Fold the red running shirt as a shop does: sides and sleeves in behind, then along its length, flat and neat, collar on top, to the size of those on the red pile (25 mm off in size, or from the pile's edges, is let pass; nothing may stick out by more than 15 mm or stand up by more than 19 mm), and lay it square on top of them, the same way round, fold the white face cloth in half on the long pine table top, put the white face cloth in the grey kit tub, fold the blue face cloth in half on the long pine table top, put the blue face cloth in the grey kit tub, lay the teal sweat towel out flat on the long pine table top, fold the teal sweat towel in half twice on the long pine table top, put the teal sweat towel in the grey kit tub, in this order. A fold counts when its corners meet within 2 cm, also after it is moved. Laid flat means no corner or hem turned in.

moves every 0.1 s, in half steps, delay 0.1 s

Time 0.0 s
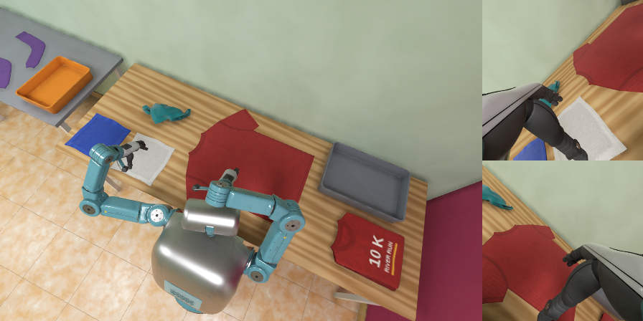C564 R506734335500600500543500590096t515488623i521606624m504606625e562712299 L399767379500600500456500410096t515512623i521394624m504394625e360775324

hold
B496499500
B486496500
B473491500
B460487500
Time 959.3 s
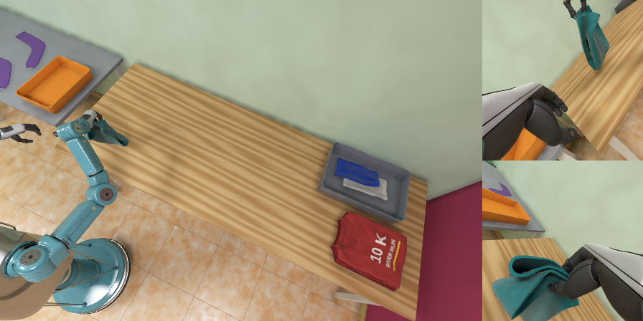C564 R350754415501598522506478597006t515531626i522552626m504553627e374755328 L259784410517597520437526427037t515479624i521427626m504427625e180760339

R522466501503494501500
R521470499502494499500
R518474499
R515476498500498500500
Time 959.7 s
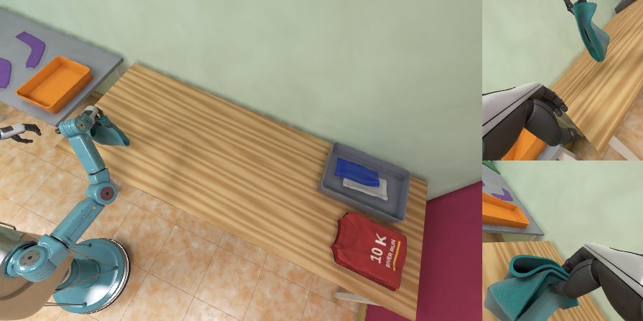C564 R354747415501597523502477597006t515531626i522552626m504553627e376751328 L259784410517597520437526427037t515479624i521427626m504427625e180760339

R514482496500498500500
R511486495502498499500
R507488496
R503492498500498500500
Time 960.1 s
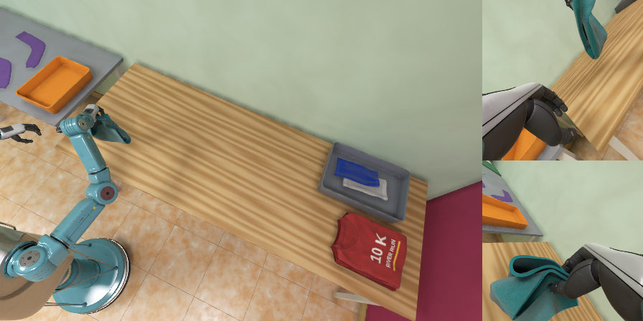C564 R357744415501597524501476597006t515531626i522552626m504553627e378749328 L259784410517597520437526427037t515479624i521427626m504427625e180760339

R503496498
hold
hold
hold
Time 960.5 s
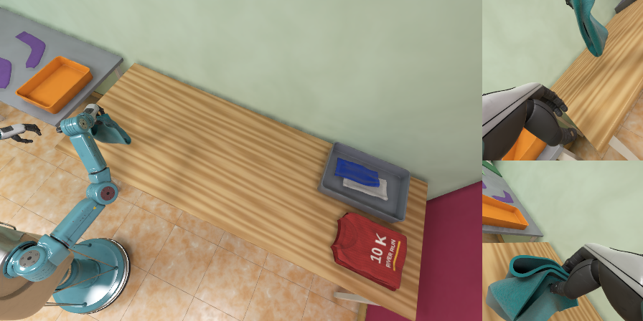C564 R358743414500597524500476597006t515531626i522552626m504553627e378748328 L259784410517597520437526427037t515479624i521427626m504427625e180760339

hold
hold
hold
hold
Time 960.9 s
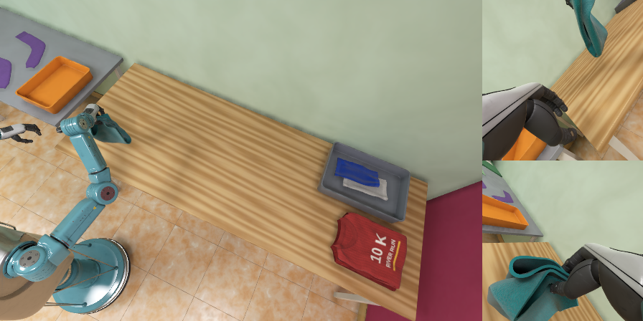C564 R358743414500597524500476597006t515531626i522552626m504553627e378748328 L259784410517597520437526427037t515479624i521427626m504427625e180760339

hold
hold
hold
hold
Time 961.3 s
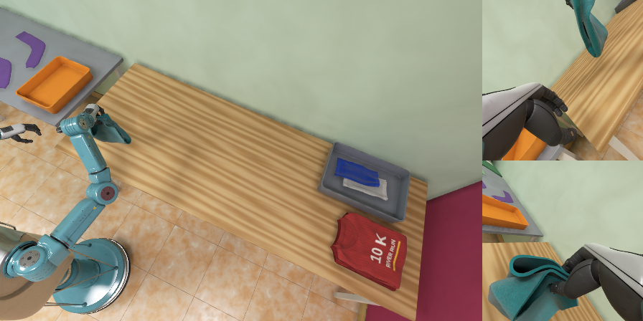C564 R358743414500597524500476597006t515531626i522552626m504553627e378748328 L259784410517597520437526427037t515479624i521427626m504427625e180760339

hold
hold
hold
hold
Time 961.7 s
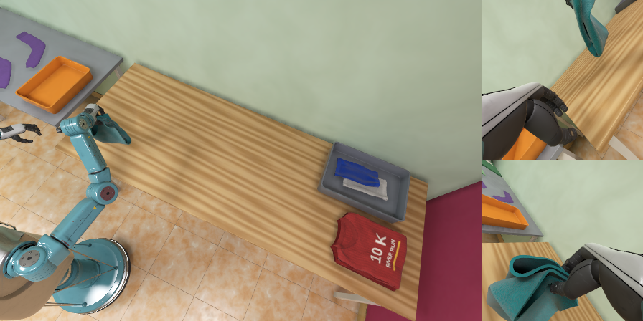C564 R358743414500597524500476597006t515531626i522552626m504553627e378748328 L259784410517597520437526427037t515479624i521427626m504427625e180760339

hold
hold
hold
hold
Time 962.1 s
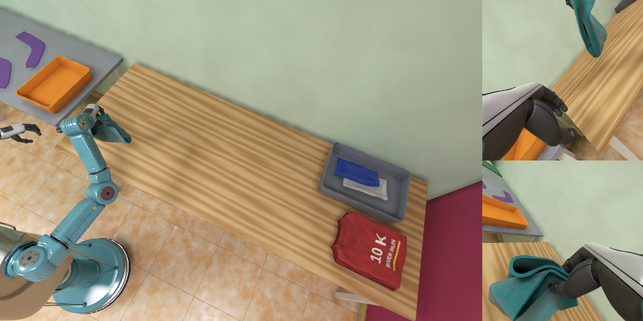C564 R358743414500597524500476597006t515531626i522552626m504553627e378748328 L259784410517597520437526427037t515479624i521427626m504427625e180760339

hold
hold
hold
hold
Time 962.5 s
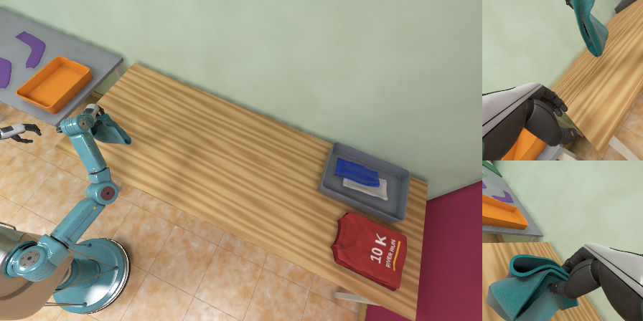C564 R358743414500597524500476597006t515531626i522552626m504553627e378748328 L259784410517597520437526427037t515479624i521427626m504427625e180760339

hold
hold
hold
hold
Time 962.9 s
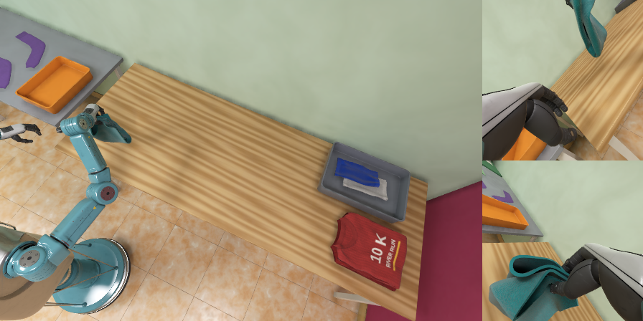C564 R358743414500597524500476597006t515531626i522552626m504553627e378748328 L259784410517597520437526427037t515479624i521427626m504427625e180760339

hold
hold
hold
hold
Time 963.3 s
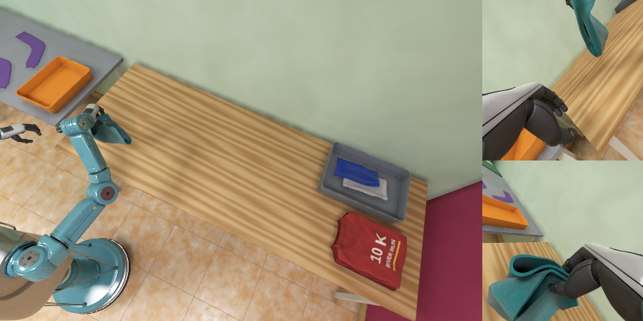C564 R358743414500597524500476597006t515531626i522552626m504553627e378748328 L259784410517597520437526427037t515479624i521427626m504427625e180760339

hold
hold
hold
hold
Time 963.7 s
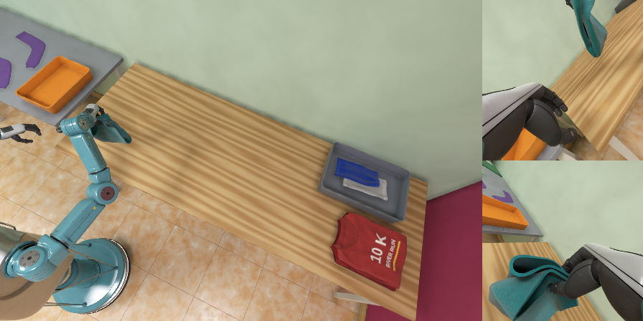C564 R358743414500597524500476597006t515531626i522552626m504553627e378748328 L259784410517597520437526427037t515479624i521427626m504427625e180760339

B500499500
B499496501
B498492502
B497488504
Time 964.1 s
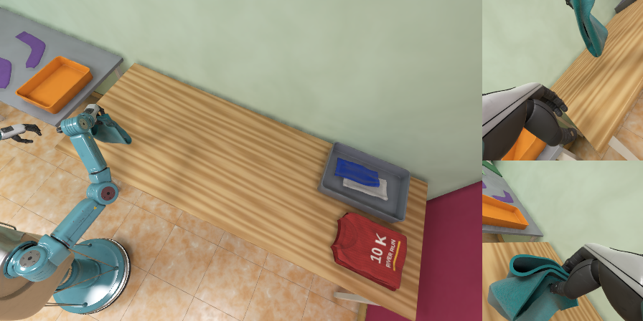C564 R358743414500597524500476597006t515531626i522552626m504553627e379748328 L259784410517597520438526426037t515479624i521427626m504427625e181760338

B496485505
B495482505
B493479506
B492475507
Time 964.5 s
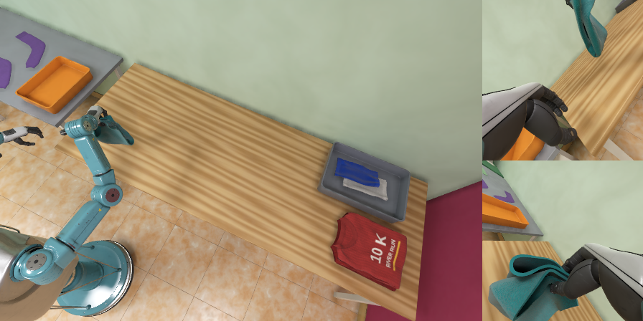C564 R361743412500597524498476597006t516531626i522552626m504553627e384748326 L263784407516597520438526426037t515479624i521427626m504427625e185760334

R500498500 B492471509
B492468510
B490466510
B489463511
